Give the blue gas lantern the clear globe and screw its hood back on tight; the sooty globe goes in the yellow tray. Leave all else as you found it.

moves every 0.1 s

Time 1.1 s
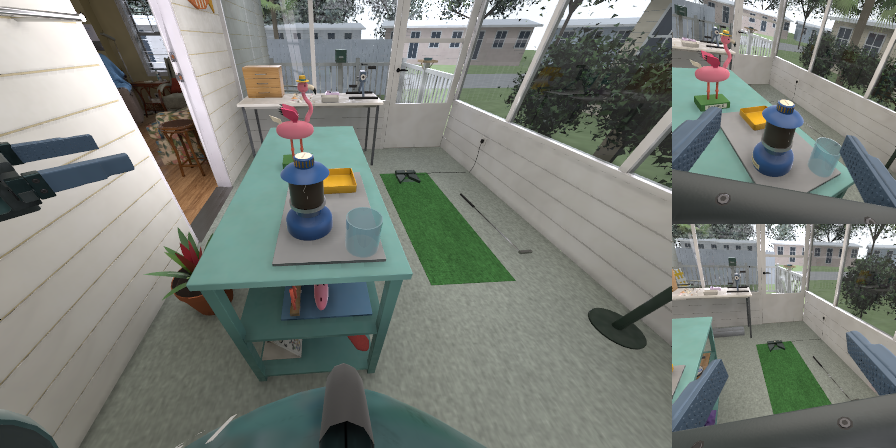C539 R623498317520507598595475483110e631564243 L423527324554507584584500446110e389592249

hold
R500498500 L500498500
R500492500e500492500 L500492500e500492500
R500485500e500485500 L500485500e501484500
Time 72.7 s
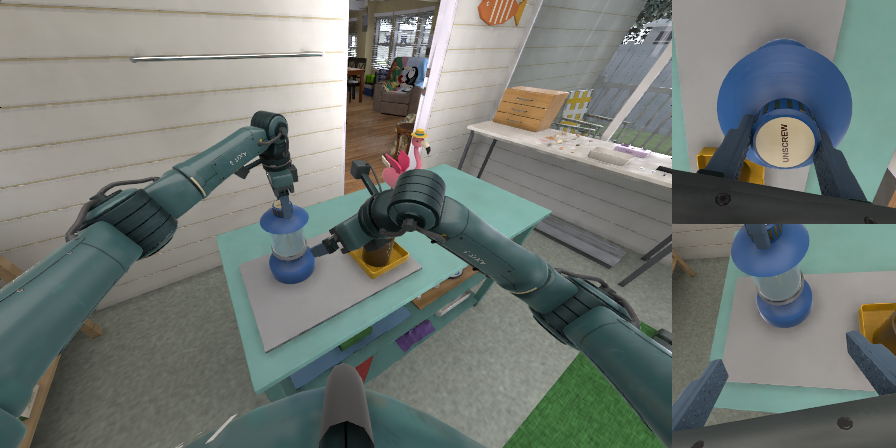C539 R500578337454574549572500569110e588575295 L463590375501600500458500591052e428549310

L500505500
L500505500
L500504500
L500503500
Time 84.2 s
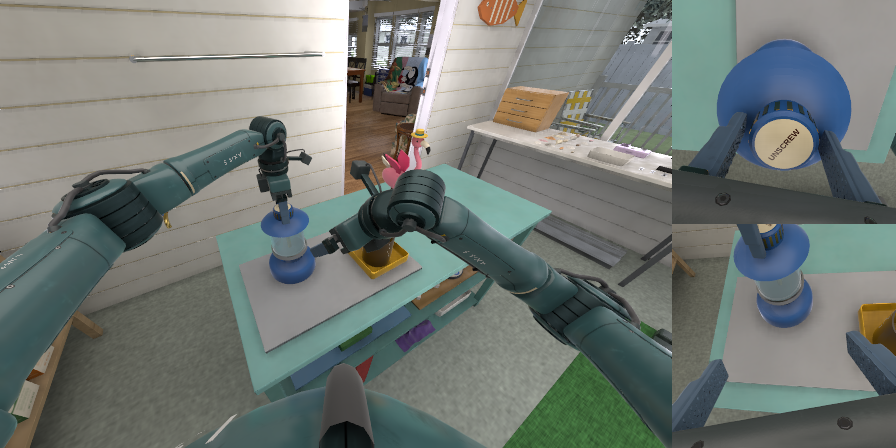C539 R500578337454574549572500569110e588575295 L462592374500600500549500413067e424545310

L501500499501441500500
L501500500500440500500
L502500501500440499500
L502500501501441499500
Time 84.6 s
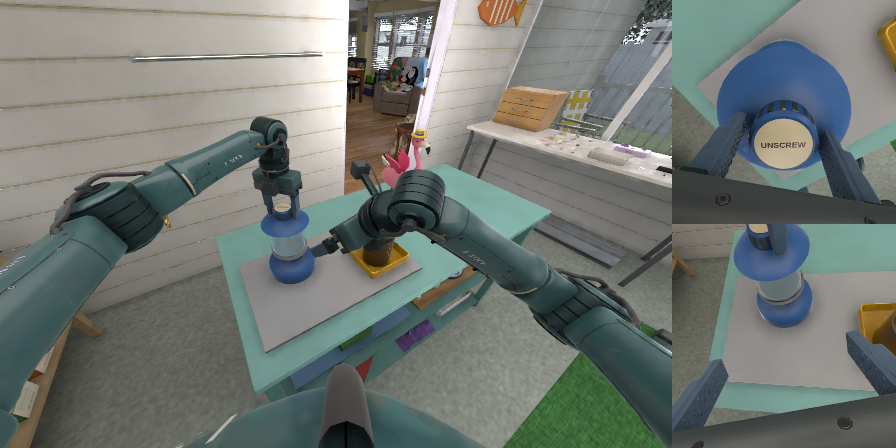C539 R500578337454574549572500569110e588575295 L463592374501600500598499481067e424546310

L501500501501440500500e503507500
L500500501500440500500
L501501501500440500500
L501500501500441500500
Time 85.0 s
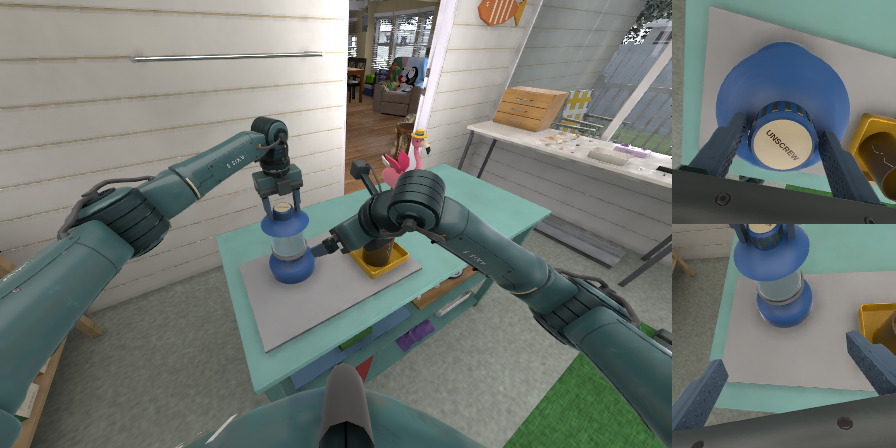C539 R500578337454574549572500569110e588575295 L463592374500600501578500562067e426548310

L501500501501441500500
L500500501501441500500
L499500501500443500500
L499500501500453500500
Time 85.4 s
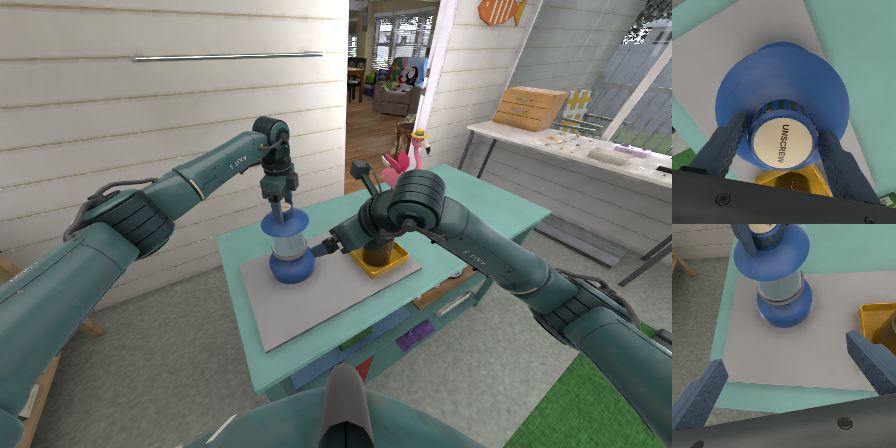C539 R500578337454574549572500569110e588575295 L463592375499600500505500600067e427549310

L500500501500465500500
L500500501500481500500
L500500500
hold
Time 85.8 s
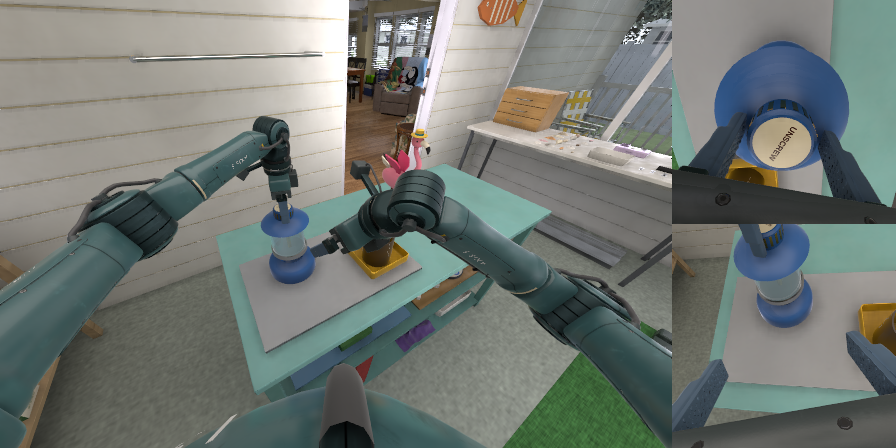C539 R500578337454574549572500569110e588575295 L463592375499600500472500596067e428549310

hold
L500500500500500500477
hold
hold
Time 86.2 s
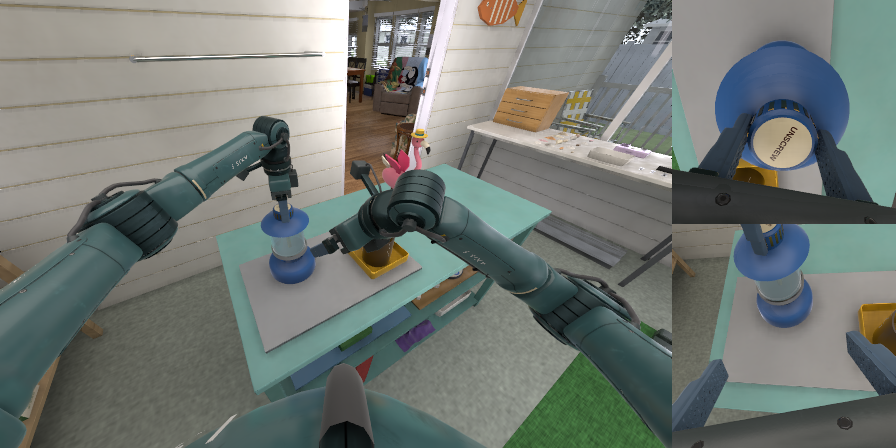C539 R500578337454574549572500569110e588575295 L463592375499600500472500596055e428549310

hold
hold
hold
L499500502501503500500
L499500502500514500500
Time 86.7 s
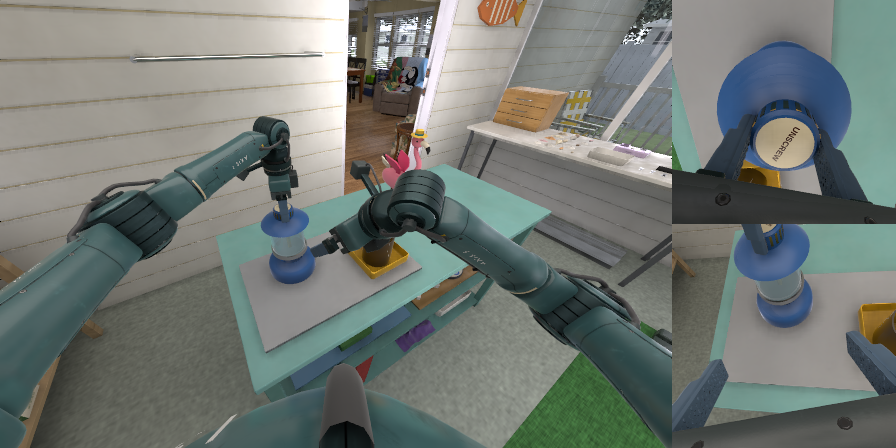C539 R500578337454574549572500569110e588576295 L463592375499600500476500597053e428549310

L500501501500528500500
L500501501500543500500
L500501501500553500500
L500501500500558500500
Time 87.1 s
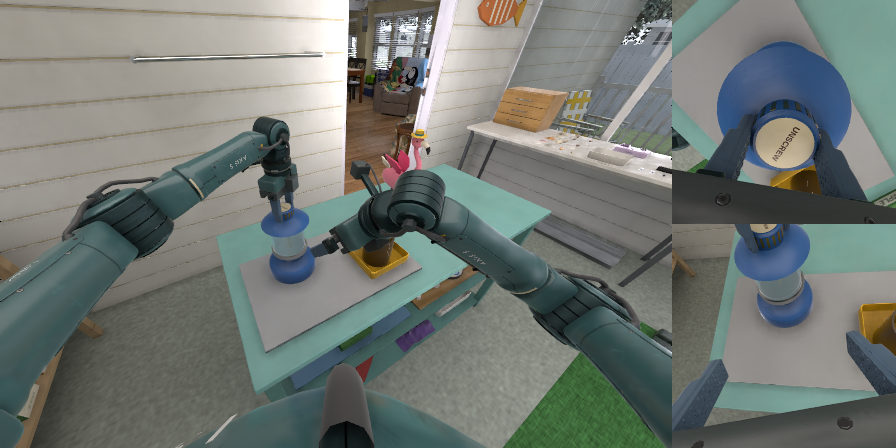C539 R500578337454574549572500569110e588576295 L463592374500600500539500592053e427548310

L500501500500560500500
L500501500499561500500
L500501500499561500500
L500501500499560501500
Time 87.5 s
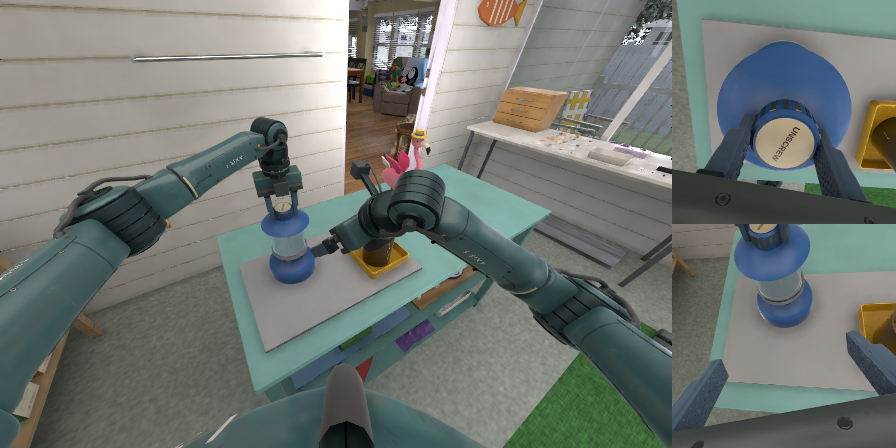C539 R500578337454574549572500569110e588576295 L463592374501600501595499530053e425547310

L500501500499560501500
L499501500499560501500
L500501500499561501500
L500501500499560501500
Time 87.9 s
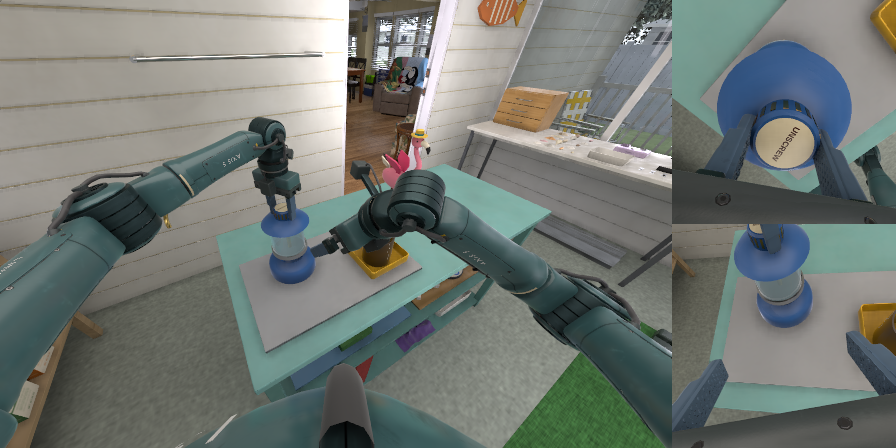C539 R500578337454574549572500569110e588576295 L462592374502600500585499447053e424546309

L500501500500560501500
L500501500500560501500
L500501501500561501500
L500501501500561501500
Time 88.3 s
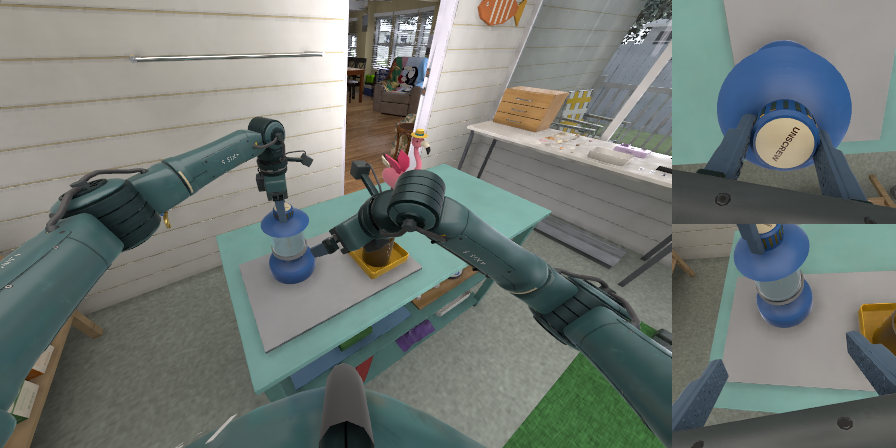C539 R500578337454574549572500569110e588575295 L462592374502600500514499401053e424544310

L500501500500560501500
L500501500500559501500
L500501500500560501500
L500501500500560501500
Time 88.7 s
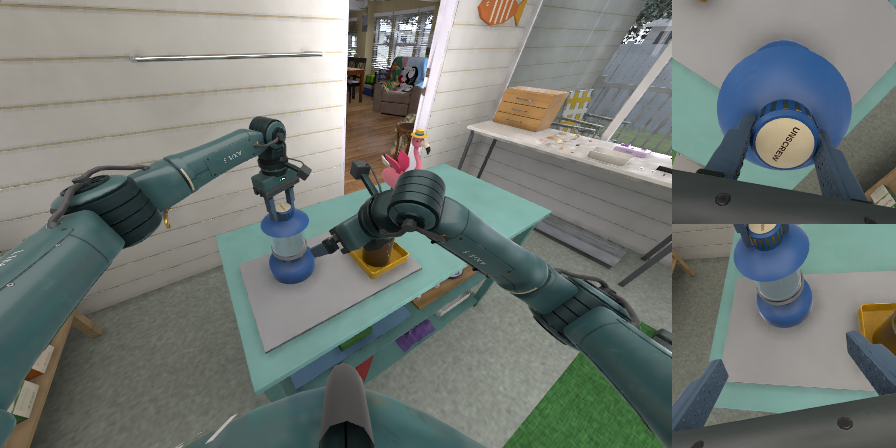C539 R500578337454574549572500569110e588575294 L462592375501600499433500425053e425543310

L500501500500560501500
L500501500500560501500
L500501500500558501500
L499501500500547501500
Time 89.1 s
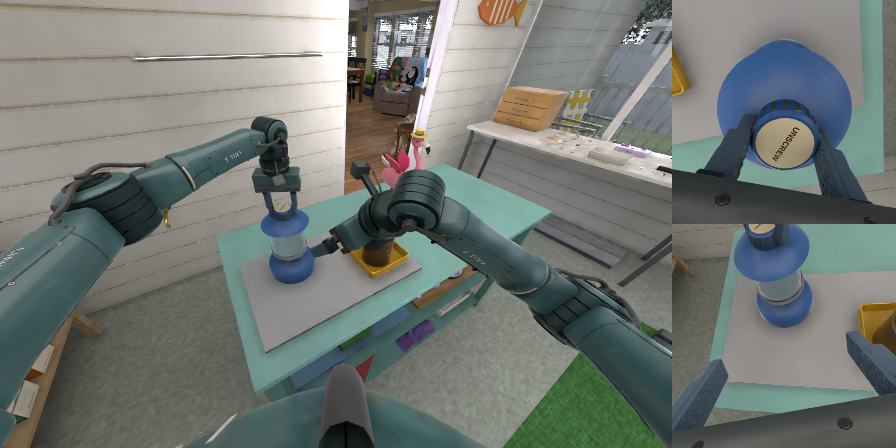C539 R500578337454574549572500569110e588575295 L462592375500600500400500500053e425542310

L499501500500534501514
L499501500500518501500
L499500500500504501500
L500499500500488500500
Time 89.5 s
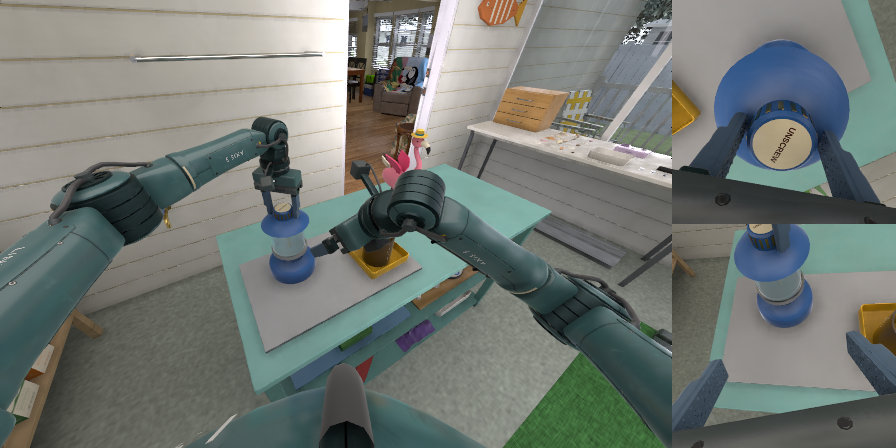C539 R500578337454574549572500569110e588576295 L462593375500600500402500519067e426542310

L500499500500473500500
L499500500500457500500
L499500499501446500500e498507499
L499500498501441500500
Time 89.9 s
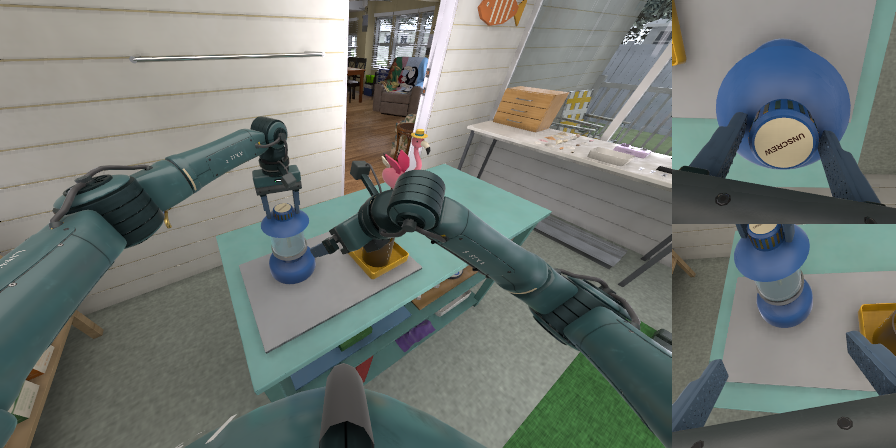C539 R500578337454574549572500569110e588576295 L462593375500600500410500456067e425543310

L499501498500440500500
L499500499500440500500
L500500499500440500500
L500500499501440500500
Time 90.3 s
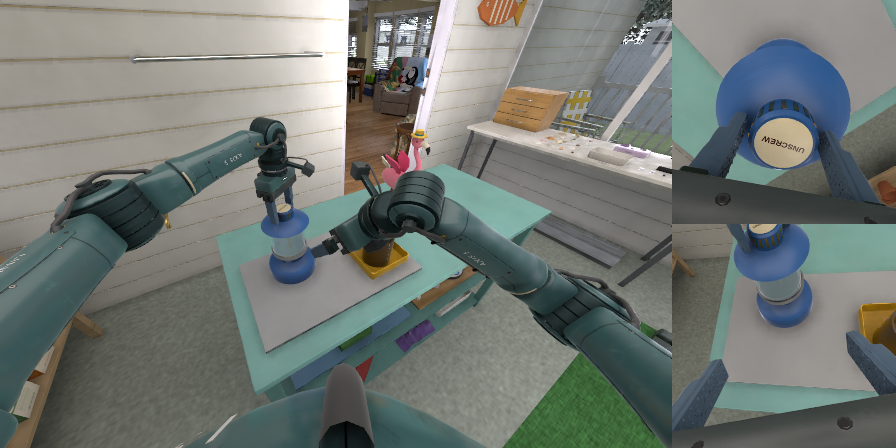C539 R500578337454574549572500569110e588576294 L462593374500600499476499403067e425545310

L501500499501440500500
L501500499501439500500
L501500499501439500500
L501500499501440500500
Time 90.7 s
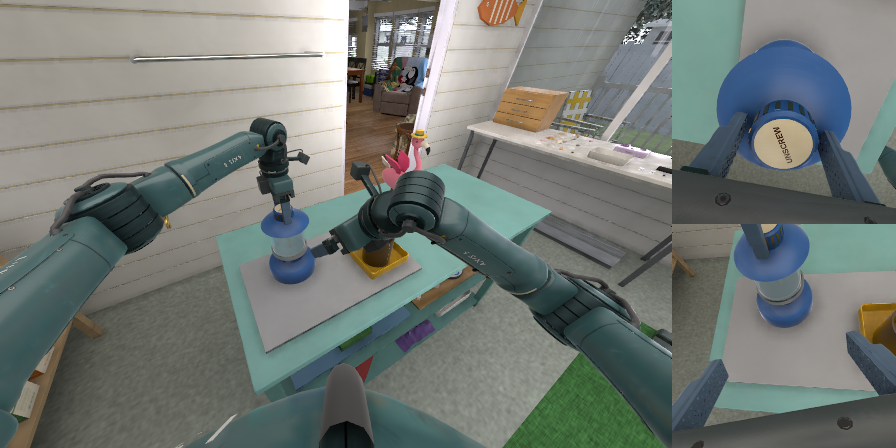C539 R500578337454574549572500569110e588576294 L462593374500600500560500420067e424546310

L501500499500440499500
L501500500500440499500
L501500501500440500500
L502500501501440500500
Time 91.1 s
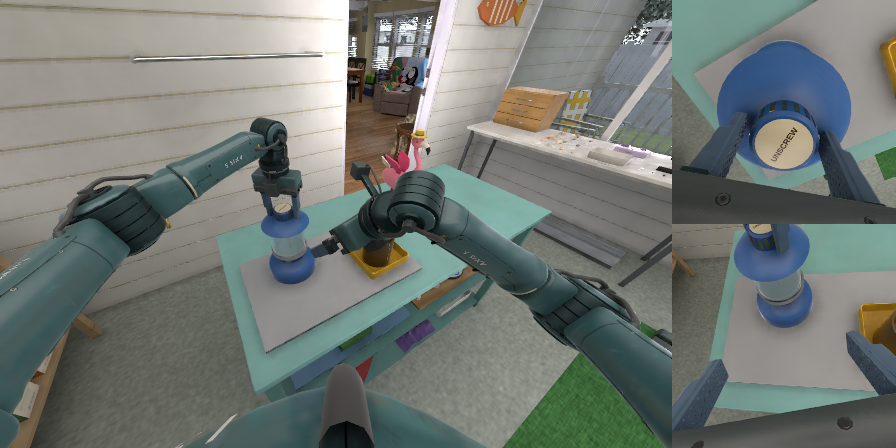C539 R500578337454574549572500569110e588576294 L463593374500600500600500494067e425547310

L502500501501440500500
L501500501500440500500
L501500501500440500500
L501500501501440500500
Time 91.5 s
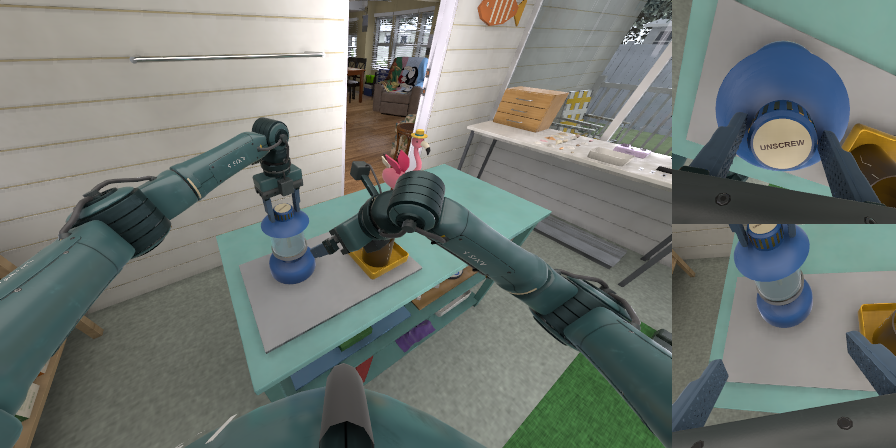C539 R500578337454574549572500569110e588576294 L463593374500600501568500573067e426548310

L500500501501440500500
L500500501500440500500
L500500501500442500500
L499500502500453500500
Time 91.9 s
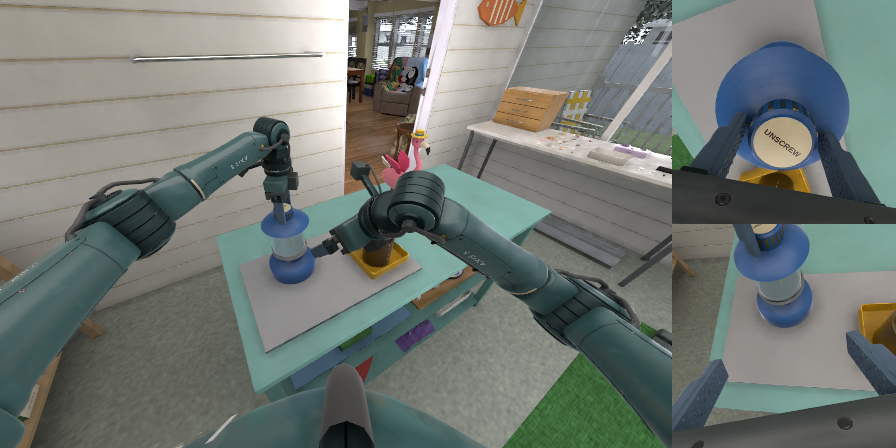C539 R500578337454574549572500569110e588576294 L463593375499600500491500600067e427549310

L499500501500466500500
L500500500500482500500
L500500500501494500500
L500500500
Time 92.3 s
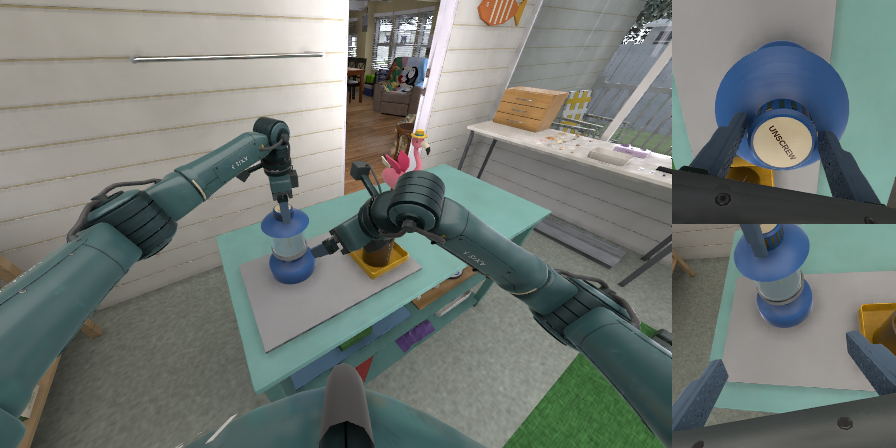C539 R500578337454574549572500569110e588576294 L463593375499600500468499595067e428549310

L500500500500500500500
L500500500
hold
L500500500500500500477
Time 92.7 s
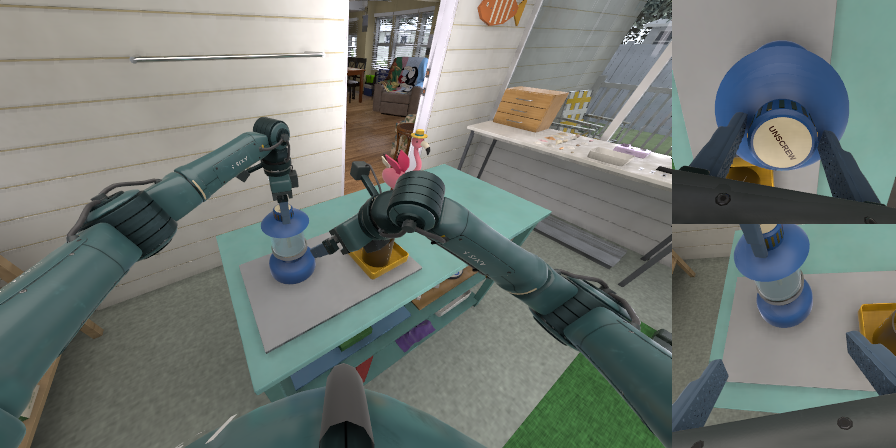C539 R500578337454574549572500569110e588576294 L463593375499600500468500595066e428549310

hold
hold
hold
L499500502500502500500
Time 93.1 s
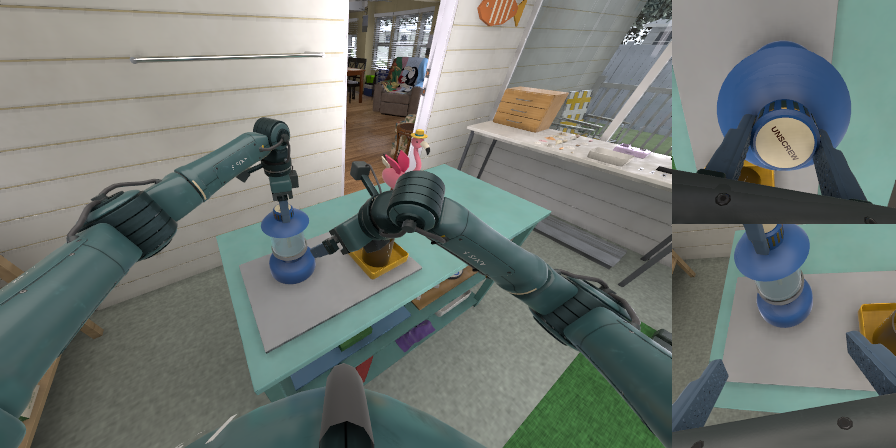C539 R500578337454574549572500569110e588576295 L463593375499600500469500595052e427549310

L500501502500514500500
L500501501500528500500
L500501501500543500500
L500501501500554500500
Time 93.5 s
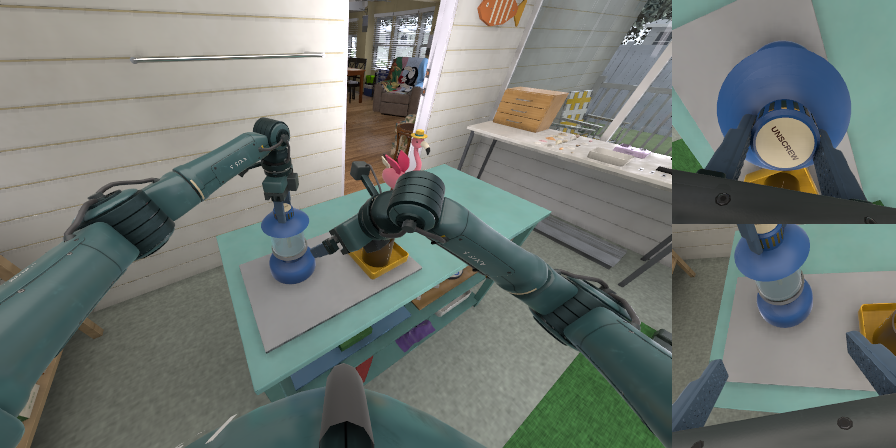C539 R500578337454574549572500569110e588576295 L463593375499600500515500599052e427549310

L500501500500559500500
L500501500499560500500
L500501501499561501500
L500501500499561501500
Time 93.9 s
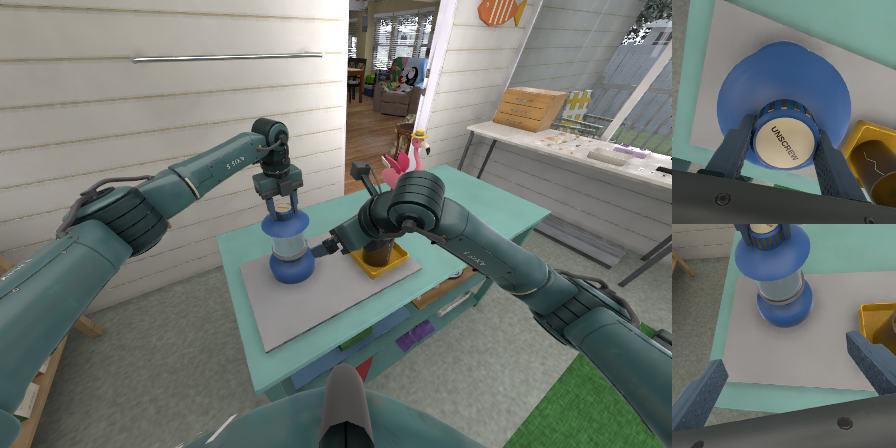C539 R500578337454574549572500569110e588576295 L463593374500600501585499552052e425547310

L500502500499561501500
L499502500499561501500
L499502500499560501500
L500502500499560501500
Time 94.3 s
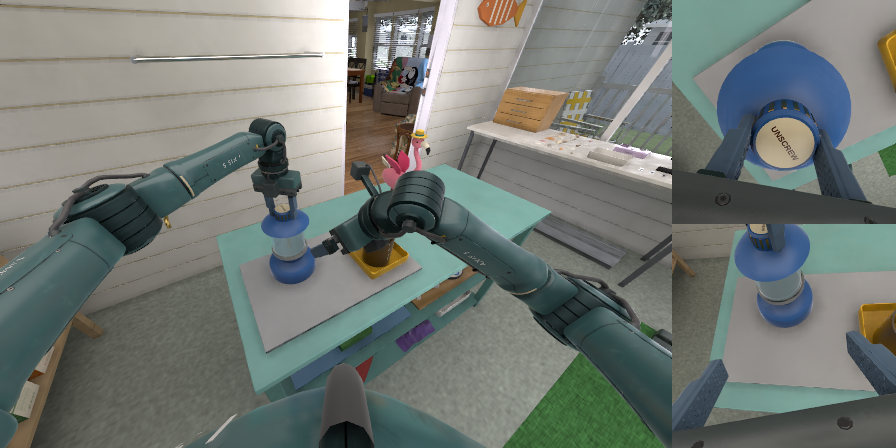C539 R500578337454574549572500569110e588576295 L462593374502600501595499469052e424546310

L500501501500561502500
L500502501500561501500e502500501
L500501501500561501500
L500501501500561501500
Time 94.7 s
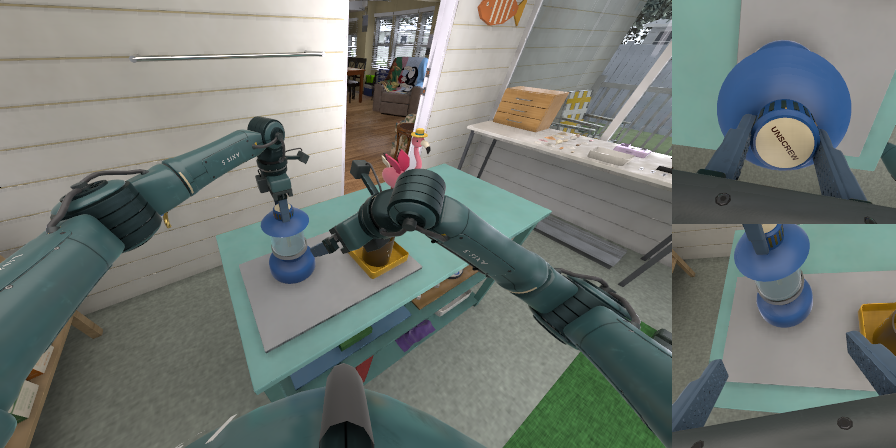C539 R500577337454574549572500569110e588575295 L462592374502600500537499407052e424545310

L500501501500561501500
L500501501500560501500
L500501501500560501500
L500501500500560501500
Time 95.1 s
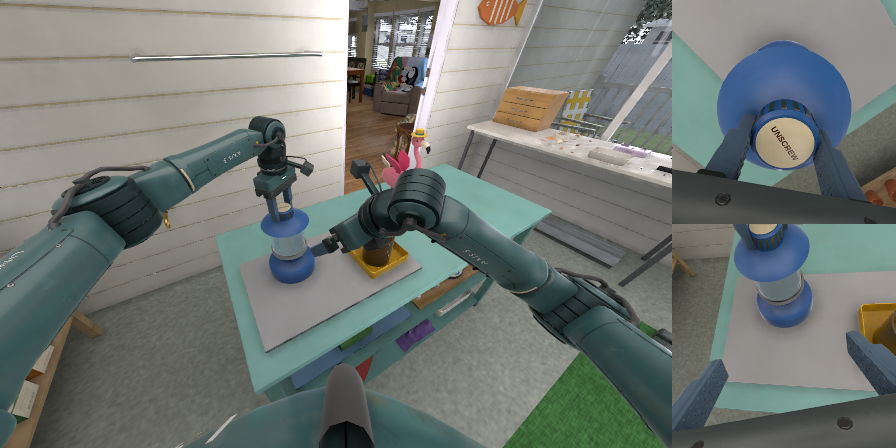C539 R500577337454574549572500569110e588575295 L462592375501600499452500412052e425543310

L500501500500560501500
L500501500500560501500
L500501500500560501500
L500501500500558501500
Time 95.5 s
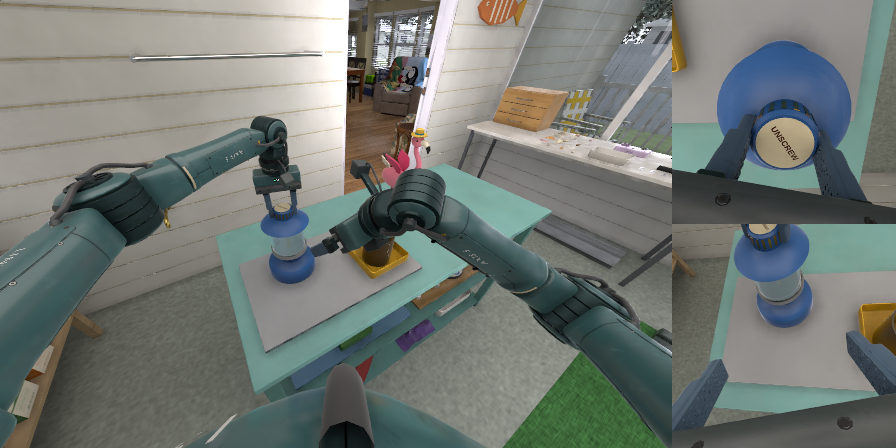C539 R500578337453574549572500569110e588575295 L462592375500600499402500480052e426542310

L500501500500547501500
L499501500500534501515
L499501500500518501500
L499500500501504500500
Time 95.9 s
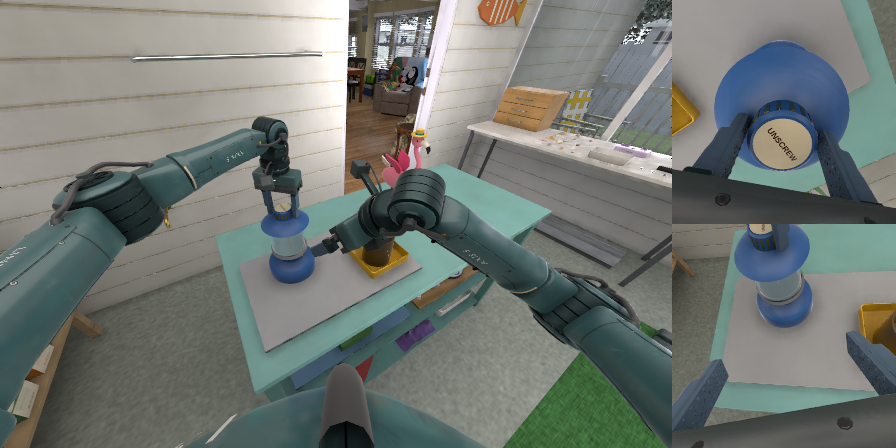C539 R500578337454574549572500569110e588575295 L462593375499600499402500521067e426542310

L500499500501488500500
L500500500500472500500
L500500500500456500500
L499500499500445500500
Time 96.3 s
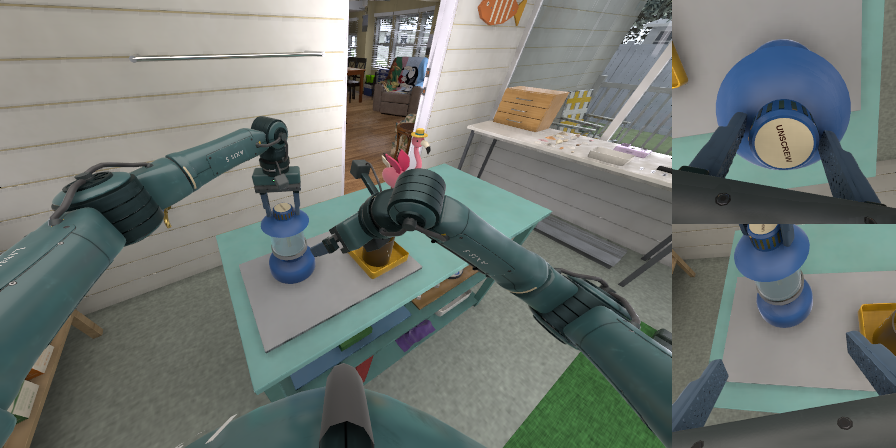C539 R500578337454574549572500569110e588575295 L462592375500600499403500474067e426542310

L499500499501441500500
L499500499501440500500
L499500499500439500500
L500500498500439500500e498506498
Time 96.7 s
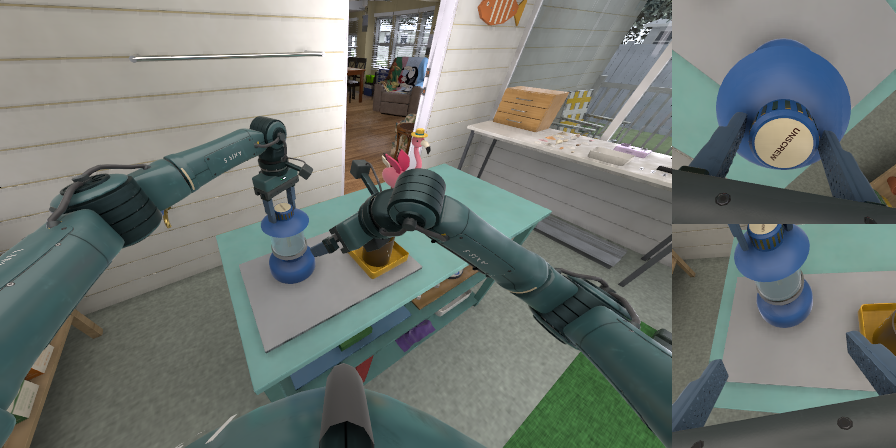C539 R500578337454574549572500569110e588575295 L462592375500600499458499409067e425543310

L500500498501439500500
L501500499501439500500
L501500499501439500500
L502500499501439500500
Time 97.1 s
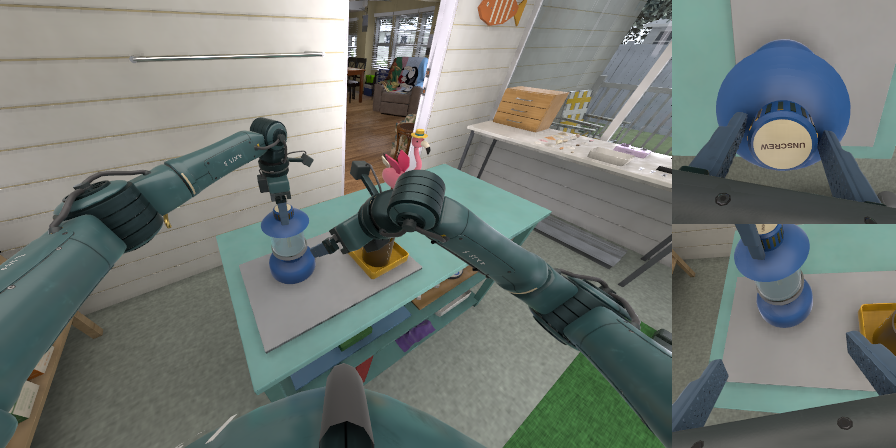C539 R500578337454574549572500569110e588576295 L462593374500600500544500410067e424545310

L501500500501439499500
L501500500500439499500
L501500500500439500500
L502500500500439500500
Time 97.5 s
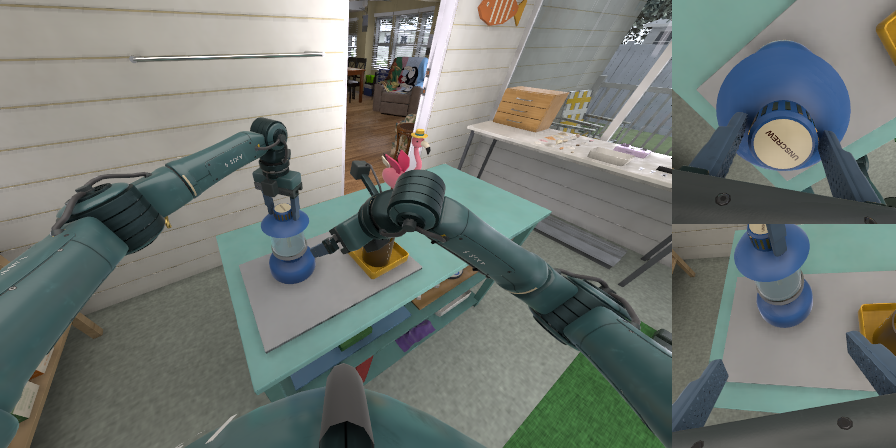C539 R500578337454574549572500569110e588576295 L463593374500600500597500477067e424546310

L501500500501439500500
L501500501501439500500
L501500501500439500500
L501500502500439500500
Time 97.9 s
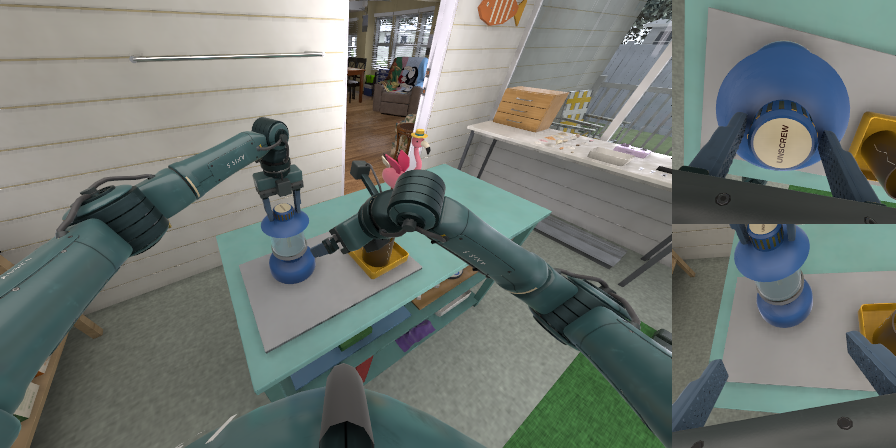C539 R500578337454574549572500569110e588576295 L463593374500600500579500561067e425547310

L501500502501439500500
L500500501501440500500
L499500501501440500500
L499500501500441500500
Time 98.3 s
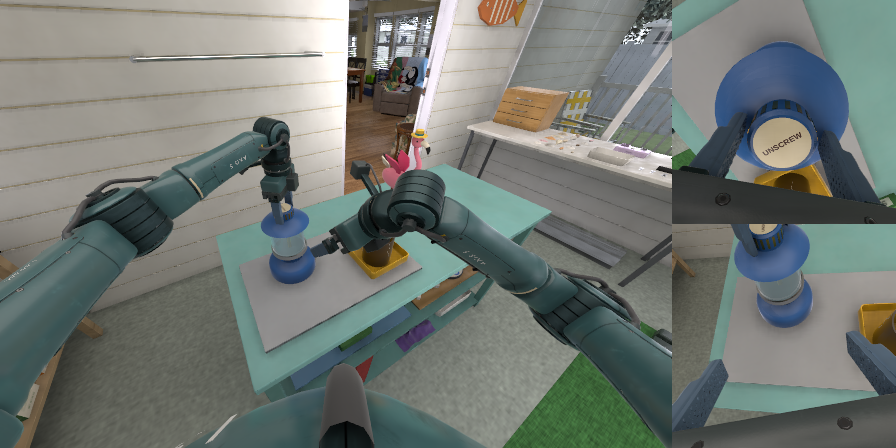C539 R500578337454574549572500569110e588576295 L463593375499600501504499600067e427548310

L500500501500452499500
L500500501500466499500
L499500500500481500500
hold
